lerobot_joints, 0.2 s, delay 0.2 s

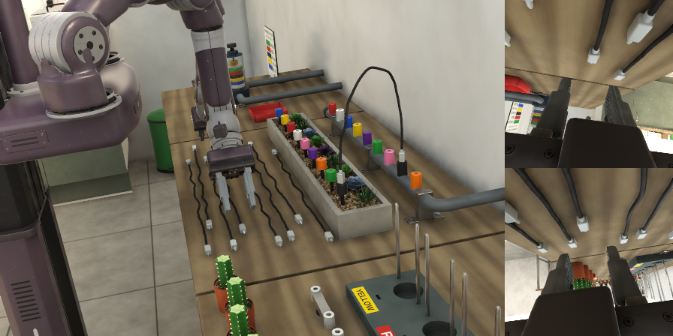R joints -40 57 33 89 -48 46 -2, 313 -132 59, -1 -71 -70, 100 0 -1, 42. L joints 3 42 58 88 -102 46 12, 312 362 60, 0 71 -70, -100 0 0, 42. Torso joints 834. Base. Camera 196 -1249 589, 13 92 -37, 98 -18 -12
{"right_j1.pos": -40.3, "right_j2.pos": 57.4, "right_j3.pos": 32.7, "right_j4.pos": 88.9, "right_j5.pos": -48.3, "right_j6.pos": 45.9, "right_j7.pos": -1.9, "right_grip.pos": 44, "left_j1.pos": 3.2, "left_j2.pos": 42.5, "left_j3.pos": 58.2, "left_j4.pos": 87.9, "left_j5.pos": -101.7, "left_j6.pos": 46.4, "left_j7.pos": 12.3, "left_grip.pos": 44, "t1.pos": 833.7, "forward.pos": 0.0, "left.pos": 0.0, "turn_left.pos": 0.0}

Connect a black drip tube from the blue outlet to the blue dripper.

{"right_j1.pos": -40.4, "right_j2.pos": 61.6, "right_j3.pos": 33.0, "right_j4.pos": 85.3, "right_j5.pos": -49.2, "right_j6.pos": 44.8, "right_j7.pos": -0.6, "right_grip.pos": 26, "left_j1.pos": 3.3, "left_j2.pos": 47.7, "left_j3.pos": 58.3, "left_j4.pos": 83.2, "left_j5.pos": -102.2, "left_j6.pos": 46.5, "left_j7.pos": 12.9, "left_grip.pos": 26, "t1.pos": 833.7, "forward.pos": 0.0, "left.pos": 0.0, "turn_left.pos": 0.0}
